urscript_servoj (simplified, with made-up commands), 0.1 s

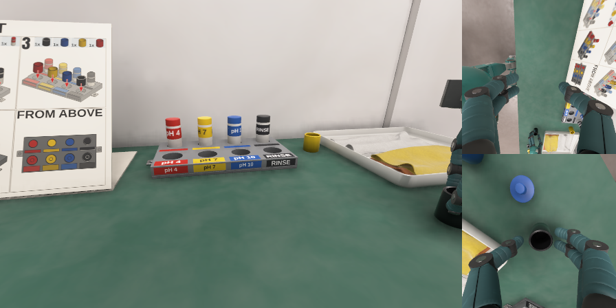R joints 83 101 -74 128 -88 71 93, 370 -353 861, -1 0 -100, -71 71 0, 49, tips 0 -34 145, 12 33 146, -12 32 147. L joints 129 87 -66 114 -55 110 63, 369 249 1152, 0 1 -100, 100 -1 0, 64, tips 0 41 145, 12 -40 147, -12 -40 147. Torso joints 426. Base. Head -12 20. Camera 193 -19 1000, 92 -20 -34, -21 -98 0
right: servoj([1.4492, 1.7676, -1.2934, 2.2404, -1.5365, 1.2453, 1.6246])
right: rq_move(156)
right: set_thumb([0.000, -0.034, 0.145])
right: set_index([0.012, 0.033, 0.146])
right: set_middle([-0.012, 0.032, 0.147])
left: servoj([2.2440, 1.5113, -1.1527, 1.9917, -0.9646, 1.9151, 1.1067])
left: rq_move(125)
left: set_thumb([0.000, 0.041, 0.145])
left: set_index([0.012, -0.040, 0.147])
left: set_middle([-0.012, -0.040, 0.147])
set_torso([0.426])
set_base([0.000, 0.000, 0.0000])
set_head([-0.2101, 0.3502])

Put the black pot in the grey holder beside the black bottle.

right: servoj([1.4462, 1.7666, -1.2946, 2.2409, -1.5399, 1.2425, 1.6265])
right: rq_move(154)
right: set_thumb([0.000, -0.033, 0.145])
right: set_index([0.012, 0.032, 0.147])
left: rq_move(124)
left: set_index([0.012, -0.041, 0.147])
left: set_middle([-0.012, -0.041, 0.147])
set_base([0.000, 0.000, -0.0001])
